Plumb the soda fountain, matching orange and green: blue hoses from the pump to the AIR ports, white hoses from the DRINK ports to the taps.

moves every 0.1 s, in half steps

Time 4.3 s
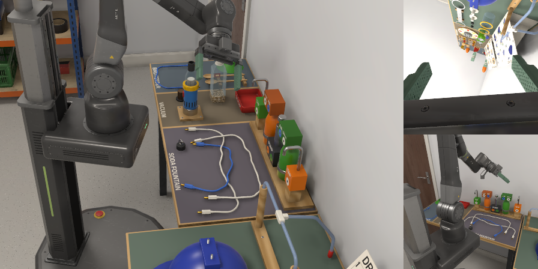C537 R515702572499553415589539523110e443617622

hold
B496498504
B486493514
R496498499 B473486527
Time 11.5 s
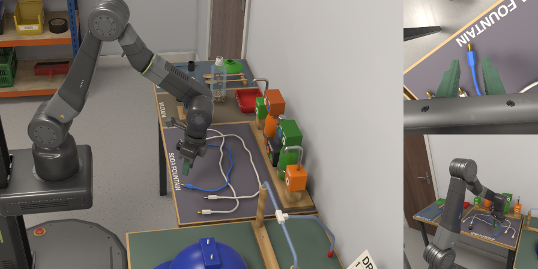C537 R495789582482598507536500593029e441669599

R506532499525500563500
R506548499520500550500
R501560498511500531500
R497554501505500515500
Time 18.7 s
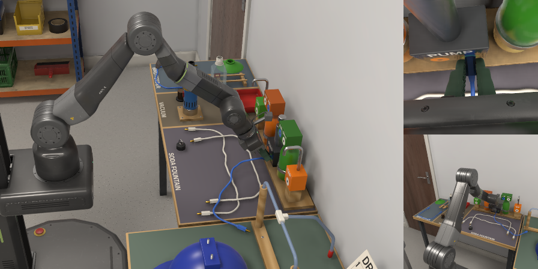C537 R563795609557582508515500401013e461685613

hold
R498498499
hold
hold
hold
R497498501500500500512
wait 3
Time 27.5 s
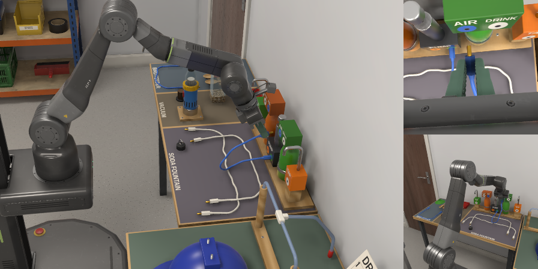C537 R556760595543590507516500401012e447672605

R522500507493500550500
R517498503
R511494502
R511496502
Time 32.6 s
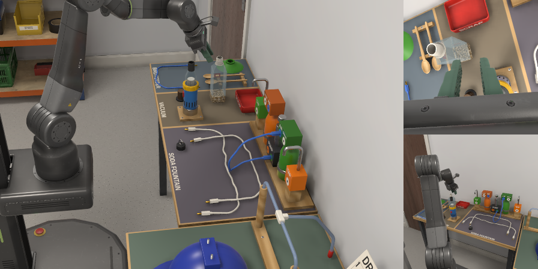C537 R513748695545587521497525403025e416662634

R445550595499500497500
R445558588494500494503
R446568582489498491500
R450576575484496488500
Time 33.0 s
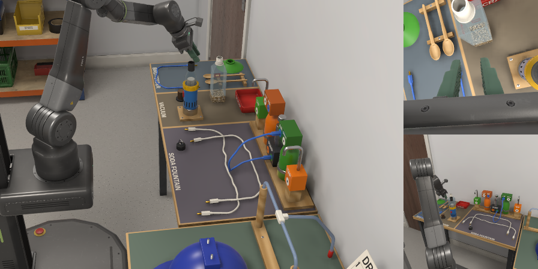C537 R501761715549586517498520402028e416667647

R453584567482496484500
R455584561482496484500
R459576554482496487500
R465562544484496488500
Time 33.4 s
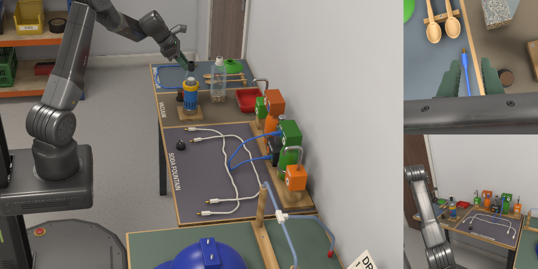C537 R492779729558582506502506400028e416677665

R476542530489498491500
R485524517493498496500
hold
R498500499500500500500
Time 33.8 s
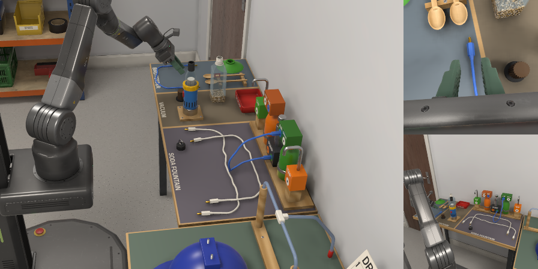C537 R488785734561579502504500400028e415682671

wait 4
R499498497
hold
hold
R508510498
R520524498501498503500
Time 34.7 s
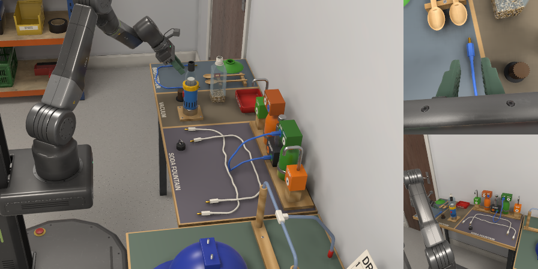C537 R489786733561579502503500400028e416683672

R538542500500496504500
R547554501500496504500
R542560500500496504500
R531554500501498503500
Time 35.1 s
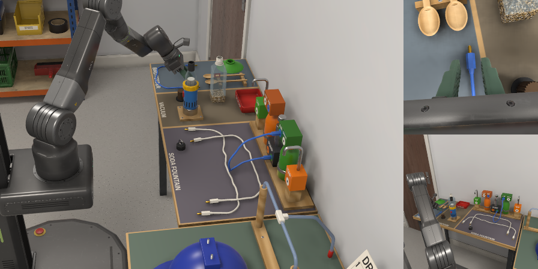C537 R498797734558581503506500400028e423690676

R515542498
R503530499
R498514499
hold
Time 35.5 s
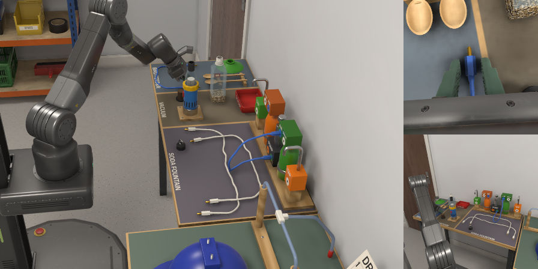C537 R500804734558582503506500400028e426694679

R499498497
R498498496502500501472
hold
hold
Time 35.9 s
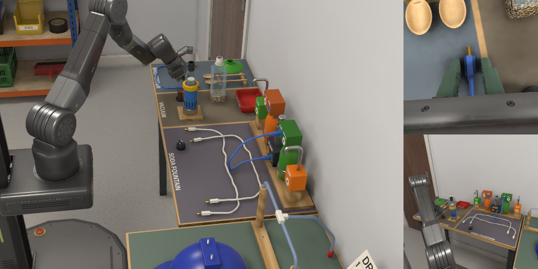C537 R500804734557582504506500400028e426694678

hold
hold
hold
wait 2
R500478500
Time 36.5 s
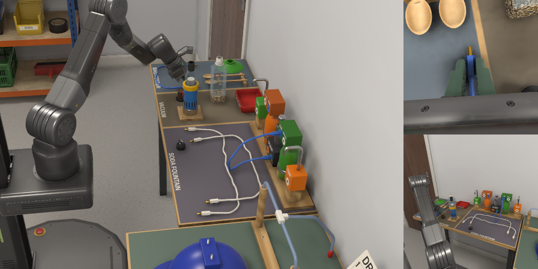C537 R500804734557582504506500400013e426694678

R500456500
R501426503505506503500
R501404506513514506500
R503384511518518509500
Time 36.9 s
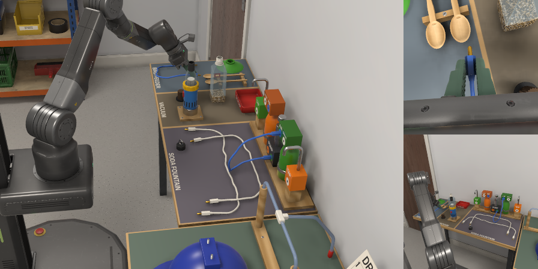C537 R500787735555583506500507400013e423687673

R505378515521522511500
R504378517520524513500
R504378517520524513500
R504378512520524513500
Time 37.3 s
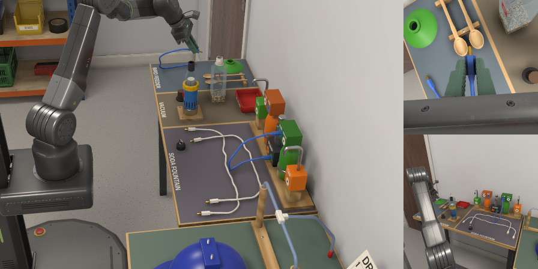C537 R501761739548587510481521404013e420680666

R508378505520524513500
R515380488519524512500
R522388469516524512500
R531400444514522511500
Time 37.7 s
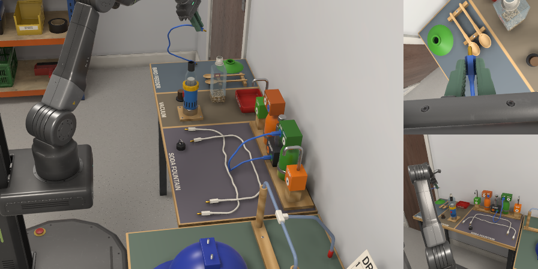C537 R505737735542590513463530412013e420675660

R536416424512518507500
R540432407507514504500
R541448396505512503500
R545464391502510501500
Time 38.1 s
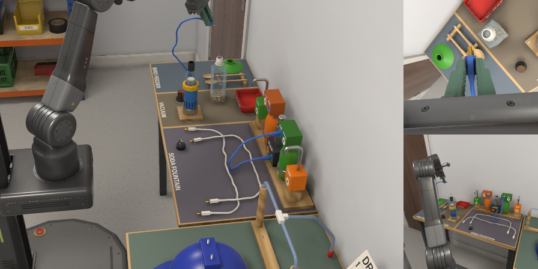C537 R514724715540590514453534419013e421669648

R545472387501508498500
R543482386
R543488383498502499500
R543494383497502498500
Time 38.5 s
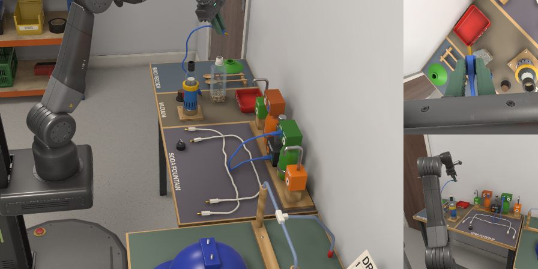C537 R524721691542590512451534420013e421665636

R543498383498502496500
R541502382498500496500
R541508382495500497500
R542512385493498496500
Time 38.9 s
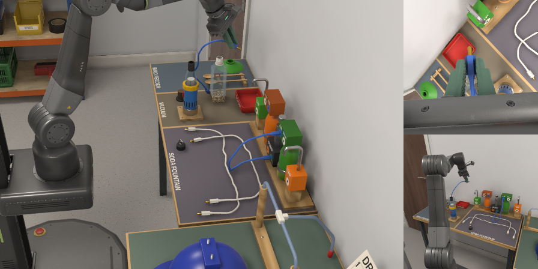C537 R534722666544589510452533419013e422662627

R541518386494496494500
R539526385494494494500
R535536387492492495500
R534550394492488495500
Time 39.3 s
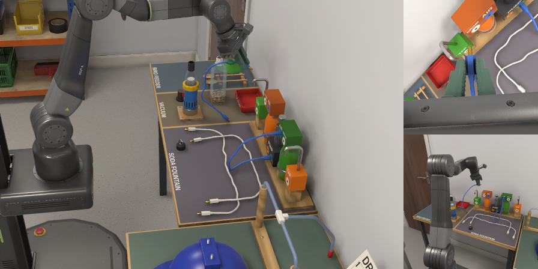C537 R542729642547588508458531415013e425662620

R531562401490484494500
R526576410486480491500
R517590423485476490500
R507604443484472492500
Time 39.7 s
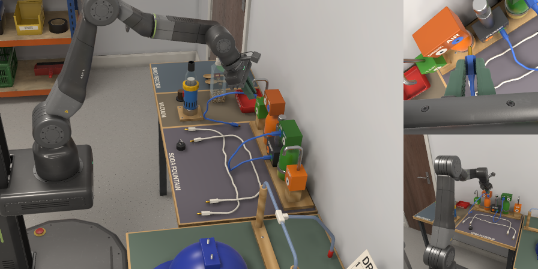C537 R548747624551586508474524406013e430664615

R500616462484470492500
R494620475482468491500
R492622483480468490500
R490622486480468490500
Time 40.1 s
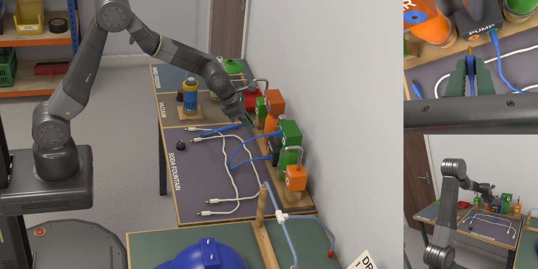C537 R547774619554584509498511401013e439668615

R493620489482468491500
R504602490485474493500
R516582493487480494500
R526548500492488497500
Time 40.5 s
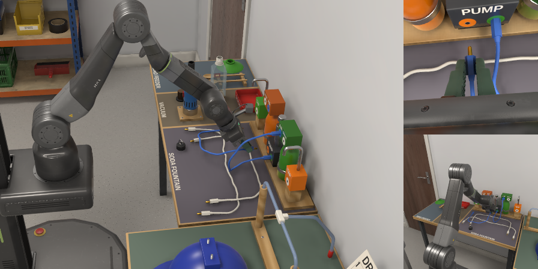C537 R549794617556582510517500401013e452677616

R528520504
R518502504
R506498501
hold
hold
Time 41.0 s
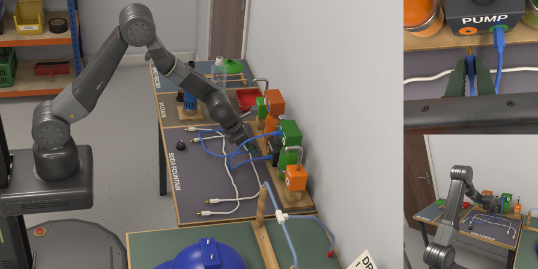C537 R552796618556582510517500402013e456680617

hold
hold
R499498502
hold
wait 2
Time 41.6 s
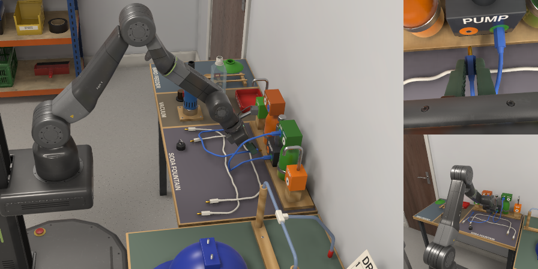C537 R552796618556582510517500402013e456680617

R506496501
R514496504
R518498504
R517498503
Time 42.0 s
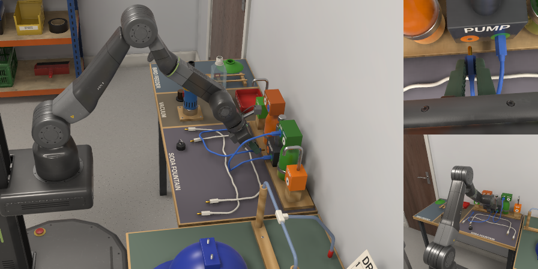C537 R556795619556582510517500402013e457681617

R515496502
R513498501
R515498502
R517498503501500498500
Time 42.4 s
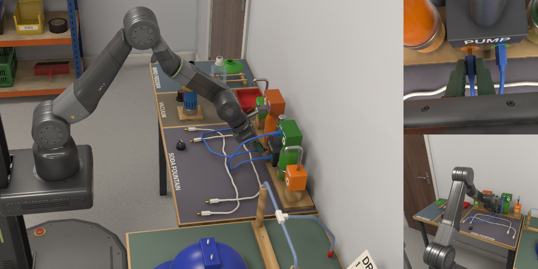C537 R559795619556582510517500402013e459683618

R521496504500500496500
R527496505500500493500
R532496506
R538494507
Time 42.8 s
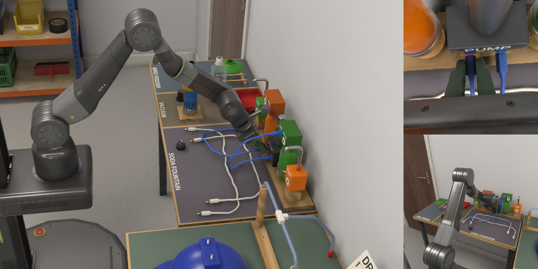C537 R561795620556582509517500401013e460685618

R533496507
R529494506
R514496504501498494500
R499498502500498496500
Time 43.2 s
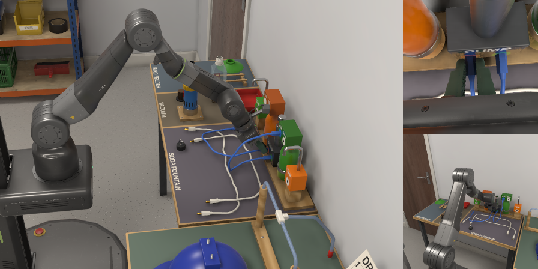C537 R561795620555583509517500401013e461685618

R493498500
R493498500
hold
hold
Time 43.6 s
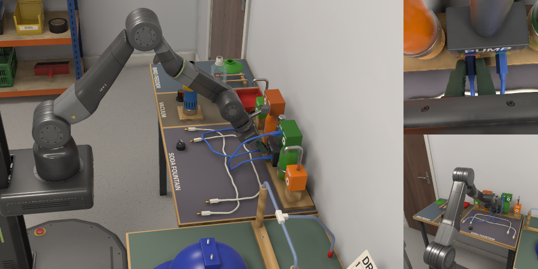C537 R561795620557582510517499402013e460684618

R493496500502500501512
hold
hold
hold
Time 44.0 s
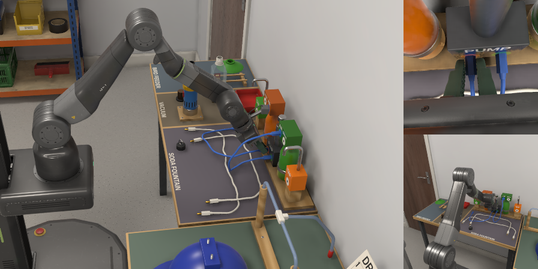C537 R561795620556582510517500401025e460684618

R493496500
hold
R494492499
R483478497
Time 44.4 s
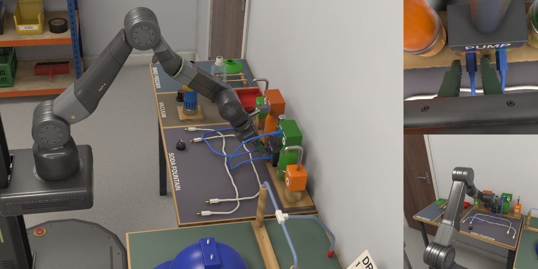C537 R560794620556582510517500402025e459683618

R474464512497498498500
R469458537493494496500
R468462570490490496500
R466474596490488501500
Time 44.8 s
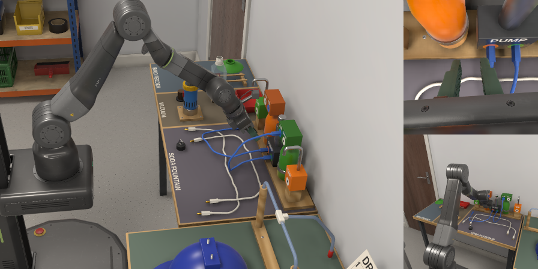C537 R553786630557582509522495403025e452677621

R454488611495492508500
R436498609505498515500
R427502598508500517503
R430500586507502511500
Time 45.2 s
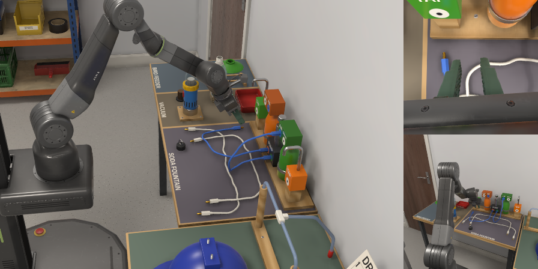C537 R540786652549587511525499403025e445675630

R443498568504504505504
R460498546
R478498524
R490498508500500500500
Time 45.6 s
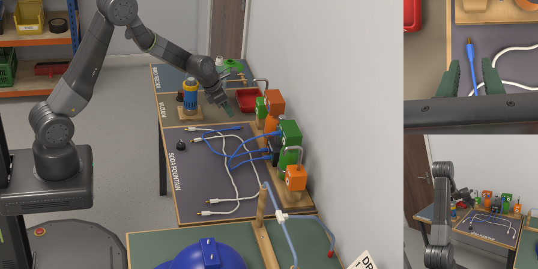C537 R533786661548587511523500403029e440673634

hold
hold
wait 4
R504508500501498503500
R512522503499498506500
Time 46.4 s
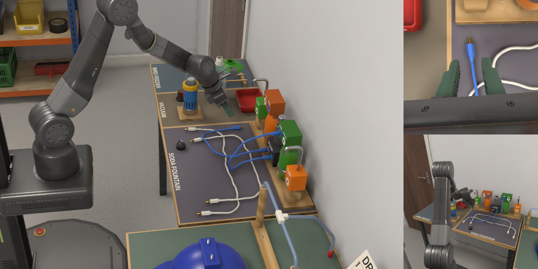C537 R533786661547587512523500403029e440673635

R525542506497496512500
R532556509496496514500
R529560506497496512500
R518554504497496508500
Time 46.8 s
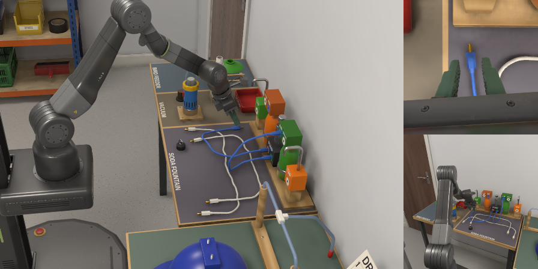C537 R540798663539591510526500403029e450682639

R506540501
R500528500
R497514498
hold
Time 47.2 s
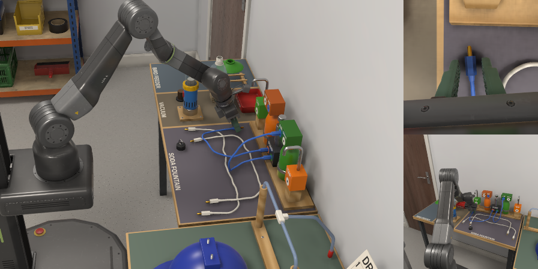C537 R541804663538592510527500404029e454686641

hold
R498498499502500501471
hold
R501498498500500500500
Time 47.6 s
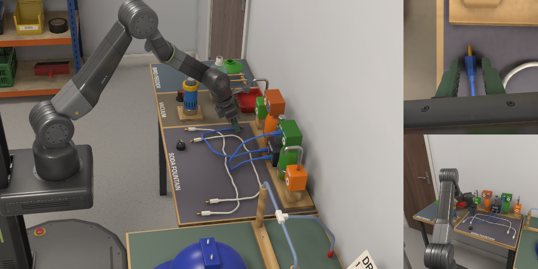C537 R541804663537592511527500404029e454686640

hold
R498498499
hold
hold
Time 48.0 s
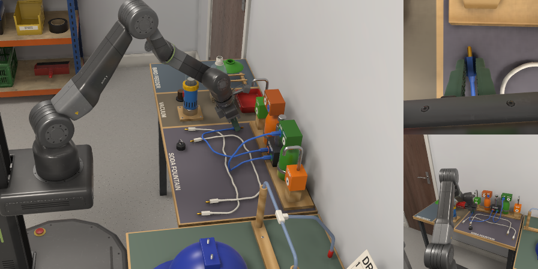C537 R541804663537592510527500404013e454686640

hold
hold
R498480499
R500460496
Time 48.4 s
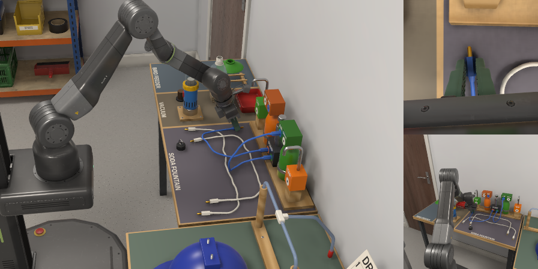C537 R541803663537592510527500404013e454686640

R511438479508500498500
R523428460515502495500
R521418440513510494500
R511416426507516493500
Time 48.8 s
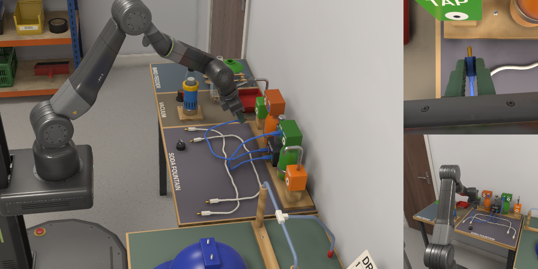C537 R544789655540590516524507403013e449678632

R497414418497524493500
R487416416489526495500
R488414422488514500500
R497416430491500504500
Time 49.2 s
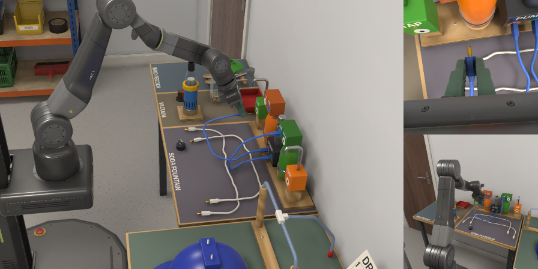C537 R543771638545589506510502401013e439670623

R513430445494492506500
R527452465499490506500
R533478485
R530498497
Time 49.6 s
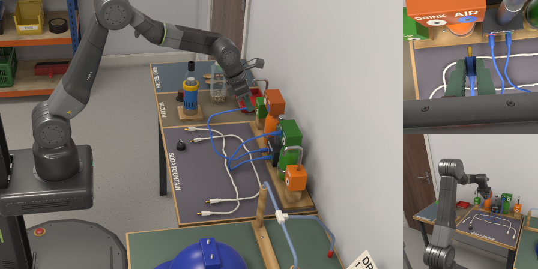C537 R548760630541591507516500401013e439669619

R517504503
hold
R500496500
hold
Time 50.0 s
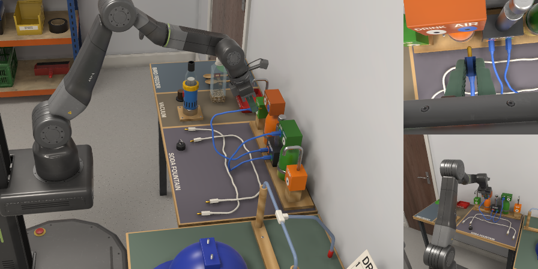C537 R550760631541591507515500401013e441670620

hold
R509500501
R518500504499498497500
R521500504
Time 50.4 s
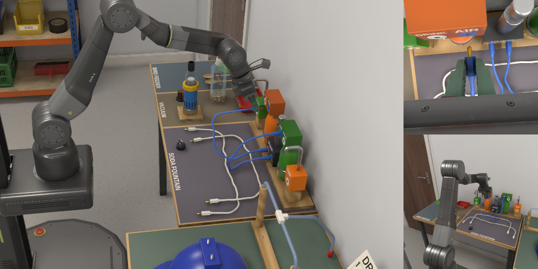C537 R553761631542591507516500401013e443671620

R518498502
R513498501
R513498501
R515498502
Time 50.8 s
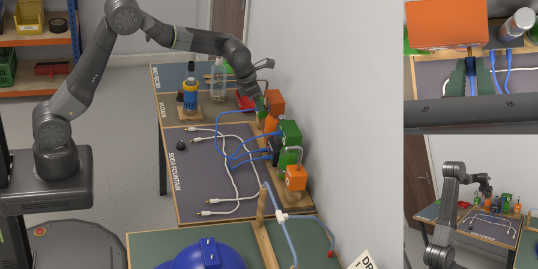C537 R556761632542590507516500401013e446673621

R515498502
R521498504500500496500
R528498504501500494500
R533498504
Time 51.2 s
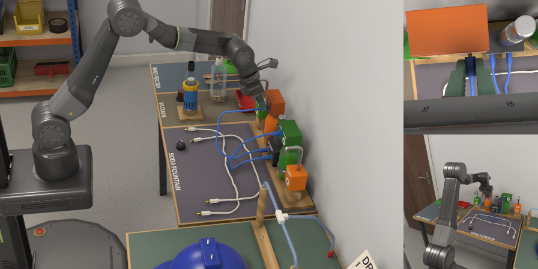C537 R559761632542591507516500401013e448675621

R539498506503500492500
R535498505501500491500
R530498505
R513498501500500493500
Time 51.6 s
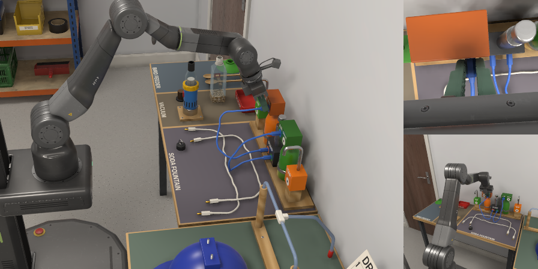C537 R560761632540591506516500401013e450677621

R498498499500500496500
R494498499
R492498497
hold
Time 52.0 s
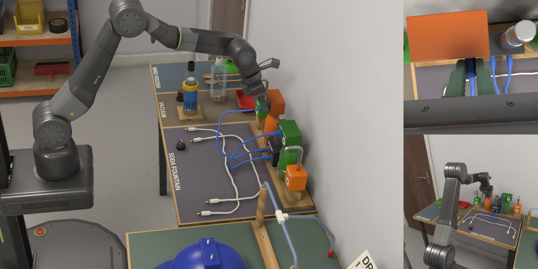C537 R560761632542591507516500401013e449675621

R494498499
hold
hold
R497498498500500500500 B500500500
hold
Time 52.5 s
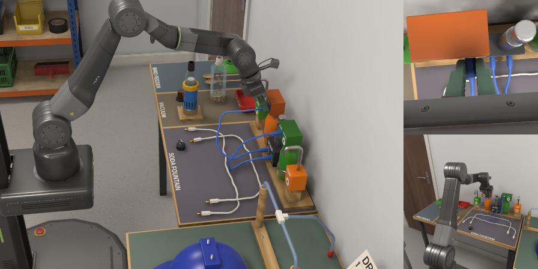C537 R560761632542590507516500401013e448675621

hold
hold
R498498499
hold
hold
hold
R498498499500500500512
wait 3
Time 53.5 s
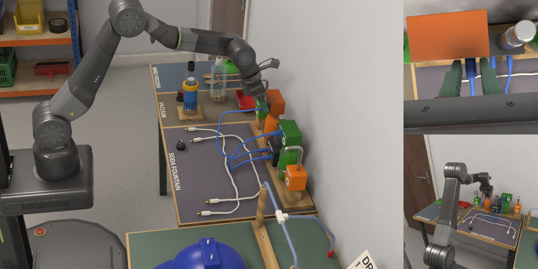C537 R560761632542590507516500401025e449675621

hold
hold
R496494500
R485480498
R478458498498496499500
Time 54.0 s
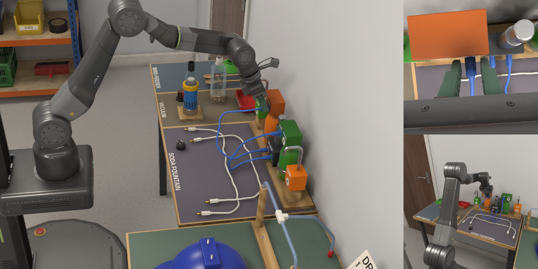C537 R559759632542590507516500401025e447674621

R480432497489482491500
R487418501479464484500
R487420509471446479500
R480436513466436479500
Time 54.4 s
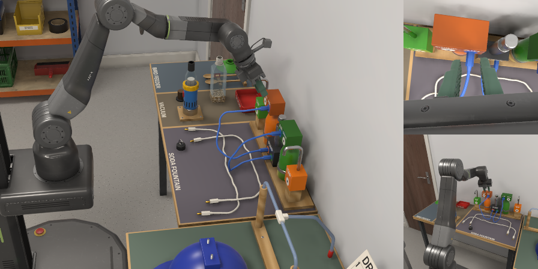C537 R556744632550587506539484409025e438668619

R457470520466430483500
R434500527465428488500
R418524533466426490500
R408540534469424493500
